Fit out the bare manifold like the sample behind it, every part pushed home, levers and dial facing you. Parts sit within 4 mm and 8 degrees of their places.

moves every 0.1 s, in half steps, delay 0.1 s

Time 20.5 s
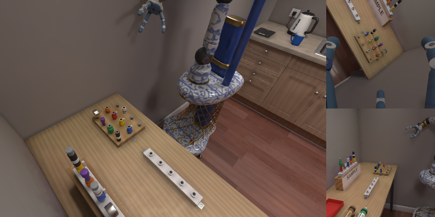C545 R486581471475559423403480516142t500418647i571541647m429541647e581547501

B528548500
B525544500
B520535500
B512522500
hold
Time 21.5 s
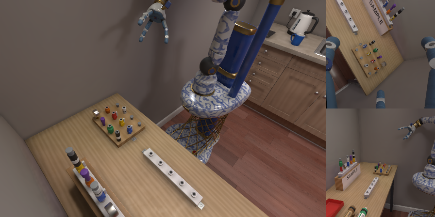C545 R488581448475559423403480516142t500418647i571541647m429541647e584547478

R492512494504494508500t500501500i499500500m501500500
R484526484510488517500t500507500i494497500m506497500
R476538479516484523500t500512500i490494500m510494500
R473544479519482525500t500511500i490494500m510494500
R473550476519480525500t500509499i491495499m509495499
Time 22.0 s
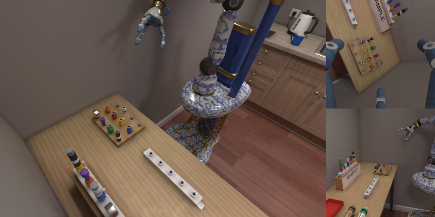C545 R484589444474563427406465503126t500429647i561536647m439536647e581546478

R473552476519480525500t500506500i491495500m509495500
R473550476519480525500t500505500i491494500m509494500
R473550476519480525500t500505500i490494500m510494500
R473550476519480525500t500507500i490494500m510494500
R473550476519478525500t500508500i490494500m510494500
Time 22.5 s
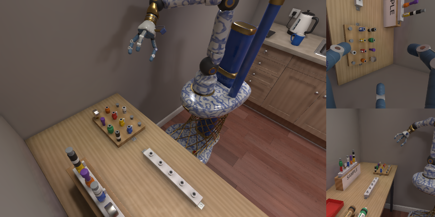C545 R477603438473569433418447478098t500438647i548528647m452528647e574546476

R473550476520478524500t500508500i490494500m510494500
R473550476519478522500t500508500i490494500m510494500
R473550476519478522500t500508500i490494500m510494500
R473552476519476522500t500509500i495497500m505497500
R473552476520476521500t500510500i495497500m505497500
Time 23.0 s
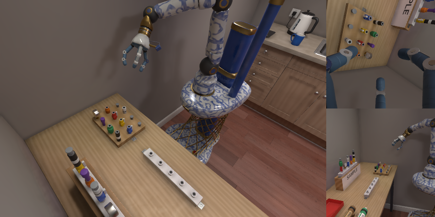C545 R469616432472575440438438452069t500451647i534520647m465520647e566547473

R474550475520476521500t500512500i496498500m504498500
R474550475520476521500t500501500i498499500m502499500
R473550476520476521500t500510498i485492496m515492496
R473550476520476521500t500503500i499500500m501500500
R473550476521474519500t500505500
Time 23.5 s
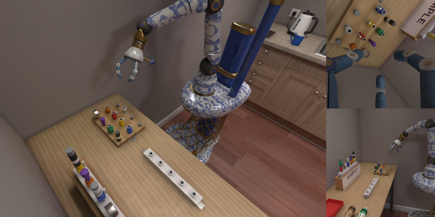C545 R462630426470579447464439429046t500463646i525514645m475514645e556549469

R473550476521474519500
R471550475521474519500t500501500
R473550476519474518500
R473550476520474516500
R474552475520474516500
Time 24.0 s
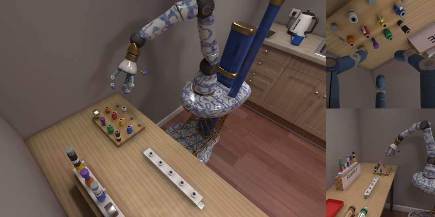C545 R455644420470584455493451413055t500464646i530518647m470518647e544553463

R474550475520472516500
R473550476521472515500
R471550475521472515500
R473552476520472514500
R476550479518474512500
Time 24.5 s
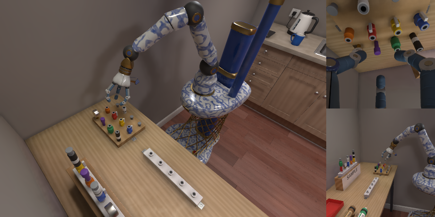C545 R447658413469588463522469408055t500464646i530518647m470518647e533560456

R481542485513482509500
R488532489508490506500
R496518495504496505500
R498506499501498503500
R502500501
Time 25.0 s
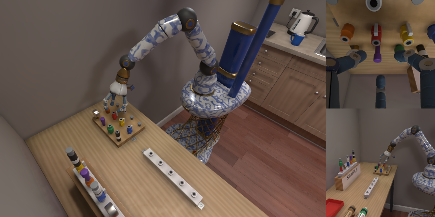C545 R444665411468589466533477408055t500464646i530518647m470518647e529563453

hold
hold
hold
R498506506t500505500i495497500m505497500
R497514512
R495524514502500501500
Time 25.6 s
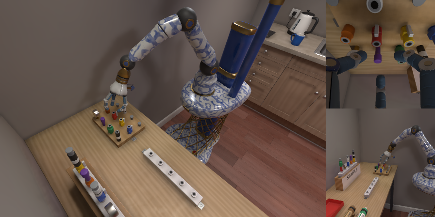C545 R444666412468589466533477408048t500468646i528516647m472516647e528564454

R496532509t500505500i495497500m505497500
R498540503i495497500m505497500
R499542502t500505500i495497500m505497500
R499538502t500505500i495497500m505497500
R501530498i495497500m505497500
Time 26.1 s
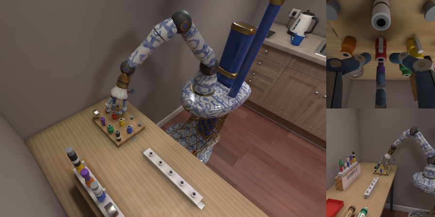C545 R444675414468589467533478408035t500473646i522513647m478513647e524567455

R500518500t500504500i495497500m505497500
R502508501t500504500i495497500m505497500
Rt500505500i495497499m505497499
R500502500t500505500i495497499m505497499
Rt500505500i495497500m505497500
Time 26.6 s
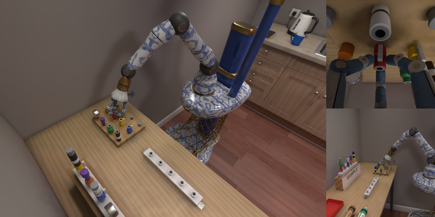C545 R444679414468589467533478408021t500480647i515509647m485509647e521569455

R500500500t500503498i495497497m505497497
Rt500509495i487492492m514492492
Rt500515492i480488486m521488486
R500496500t500517492i479488487m521488487
R500476500t500516492i480488487m520489487
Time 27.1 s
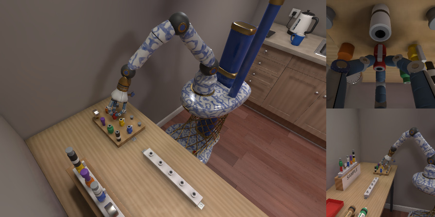C545 R444679414468589467533478408016t500481646i513508646m487507646e521569455

R501450498m519489488
R511424488
R525412478
R547422457501500498500
R563444439
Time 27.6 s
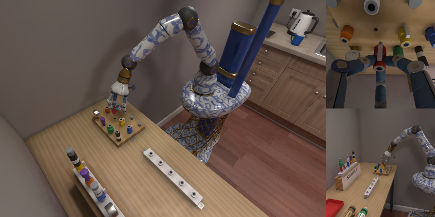C545 R447663410468589467533478408016t500481646i513508646m488507646e530562454

R574468427
R579484423e555484470
R581494420501498498500e550490466
R583498418e544492467
R583500421502498497500e541494468
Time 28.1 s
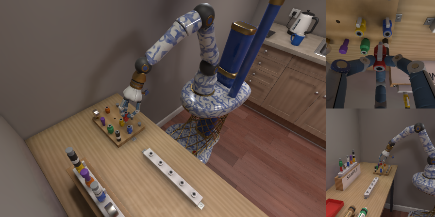C545 R469657389469589468533479408016t500481646i513508646m488507646e547556446

R583500421e541498468
R583500421502496497500e541502468
R581500420
R580498422501498498500
R582498423502498497500
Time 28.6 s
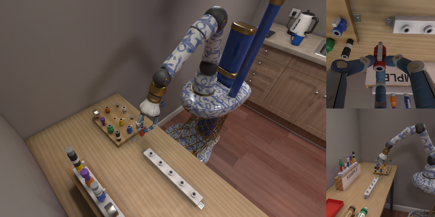C545 R491657368471590469535480408016t500481646i513508646m488507646e558557437

R583500421
R581500420501498498500i481487488m518489489
R583500421501496498500
R582498423502496497500
R580498422
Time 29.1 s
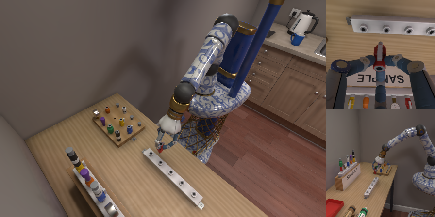C545 R513656347474592470536481409016t500481646i513507646m488507646e567561427

R580500422501498498500
R583500421e540530455
R583500421499498497500e540534455
R583498421
R579500423
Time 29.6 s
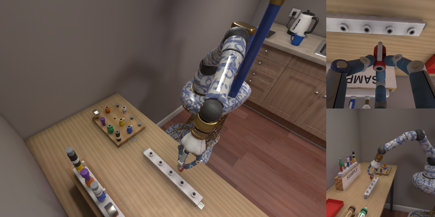C545 R534656326475592471537481409016t500481646i513507646m488507646e577569416

R571508432
R560520444
R536526464
R516528484
R503518495
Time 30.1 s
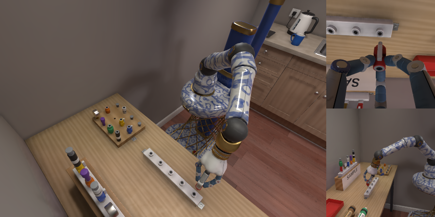C545 R547661313475592471537481409016t500481646i513507646m488507646e582578407

hold
hold
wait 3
R499498502
Rt500517491i481487487m517489489
hold
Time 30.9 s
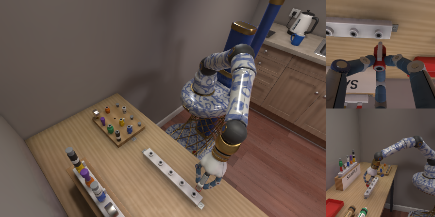C545 R547662314475592470537481409016t500481646i513507646m488507646e582578407

R500500500503500499500
hold
R498502499
R492518497503498499500
R487536494507496500500
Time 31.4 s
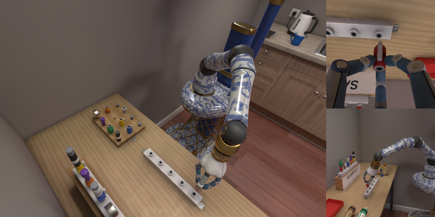C545 R547664313476593472538482409016t500481646i514507646m488507646e581580406

R490536493507496500500
R497526498
R501516503
R501516503
R500516500
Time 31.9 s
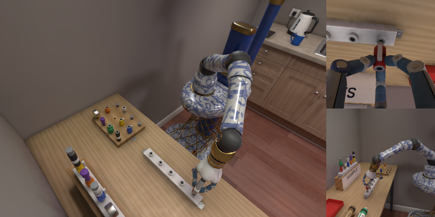C545 R545671313476594475539485409016t500481646i514507646m488507646e580584403

R500516500
R500512500
hold
hold
hold
R500512500
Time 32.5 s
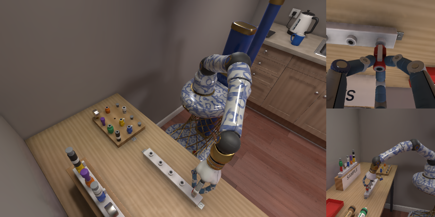C545 R545673313476594474539485409016t500482646i513508646m487507646e580585403

R500520500
R500524500
R501526503t501516492i482486488m517489490
R499528502
R500524500
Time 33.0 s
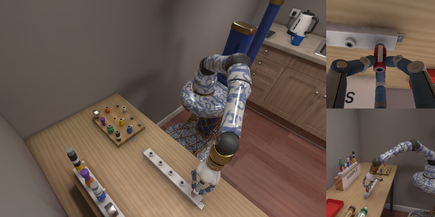C545 R546676313476594474539485409015t500482645i512508645m487507646e580586402

R498522499t500515493i481488488m520489487
hold
hold
R498512499
R498502499
R498498499
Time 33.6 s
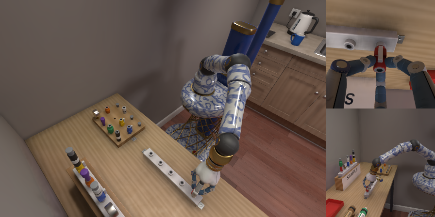C545 R546676313476594475539485409015t500482645i512509645m487508646e580586402

R500494500
R500494500
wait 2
R500496500t500508497i490494495m510494495
R499494502t500501500i499500500m500500501
R496476502t500499500i501501500m499501500
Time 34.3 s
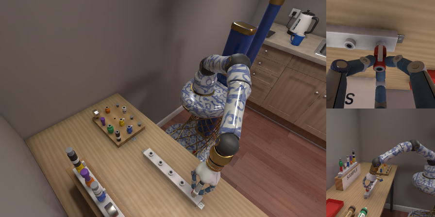C545 R546675313476594475539486409017t500481646i513509646m487508646e580586402

R491456506500502500500t500499499m499501499
R473446522498506499500t500498499i501500499m498501499
R450452538499512497500t500497500i502500499m496502500
R429468554499518497500t500490501i509504500m490506501e482466526
R417486562501520498500t500485501i514507501m486508501e479470524
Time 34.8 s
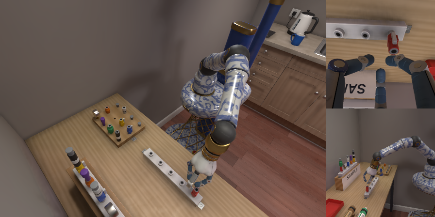C545 R536664320476594476531484406026t500477646i517511646m483510646e577578408

R413496567499522497500t500483501i517509501m484509501e473474522
R408498568499522497500t500490500
R409498569499522497500m493504500
R410496567501522498500t500499500
R410496567501522498500
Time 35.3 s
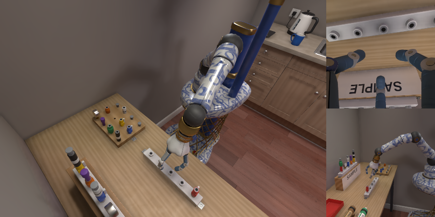C545 R515663336474594479514483403060t500462646i533519647m467519647e570572413

R410496567499522497500
R409496569499522497500
R410496567501522498500
R410496567500524500500e467498509
R410496567498524499500e467500509
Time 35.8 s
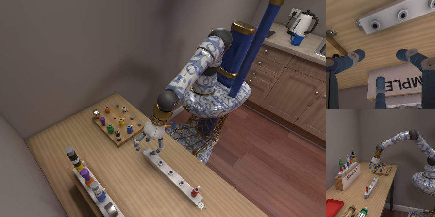C545 R489662356472595485492482402061t500461647i534520647m467519647e558569418

R409496569498522499500
R408496568500522500500
R409496566500522500500
R410496567497522501500
R410496567497522501500
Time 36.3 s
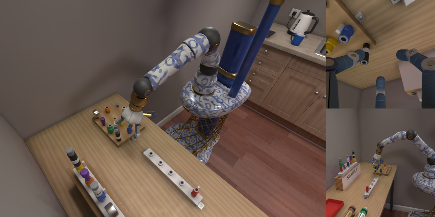C545 R465661374470595490472481406061t500461647i534520647m467519647e547571422

R410496567499522502500
R410496567499522502500
R409496569499522502500
R409496569497522501500e447530510
R410496567497522501500
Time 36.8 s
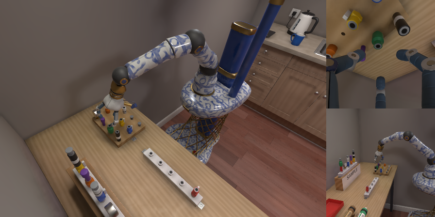C545 R441660392469595495453480414061t500461647i534520647m467519647e533577425

R410496567499522502500
R413498567498522503500
R423508559498520503500
R436516548498516503500
R460526531499508502500
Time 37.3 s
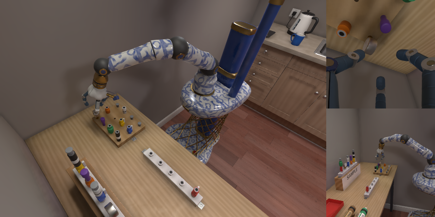C545 R420662408467594499439478424061t500461647i534520647m467519647e518587430

R481528514499504502500
R495518504
hold
R500500500
hold
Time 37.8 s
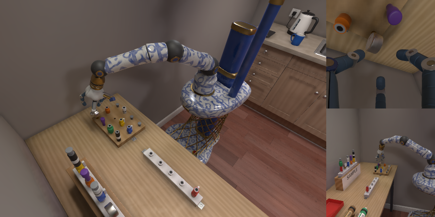C545 R417666410466594499437477425061t500461647i534520647m467519647e516590430

R501502498t500503500i497498500m503498500
R501518498501500498500t500505500i496497500m505497500
R499536497i496497500
R498544496503500499500t500505500i495497500m505497500
R498542499t500505500i495497500m505497500
R500534500t500505500i495497500
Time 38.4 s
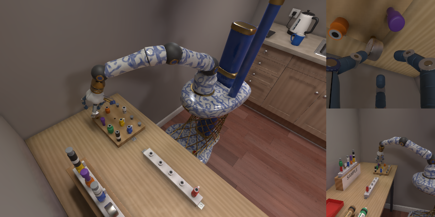C545 R417673409467594501437479425049t500467647i529516647m472516647e514594429

R500526500t500505500i495497500m505497500
R500514500t500505500i495497500m505497500
Rt500499500i495497500
Rt500499500i495497500m505497500
Ri495497500m505497500
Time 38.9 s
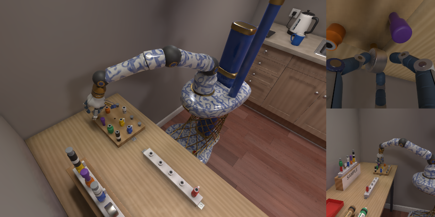C545 R417678409467594501437479425036t500472647i522513647m478513647e514595429

R500500500i495497500m505497500
Ri495497500m505497500
Ri495497500m505497500
Ri495497500m505497500
Ri495497500m505497500
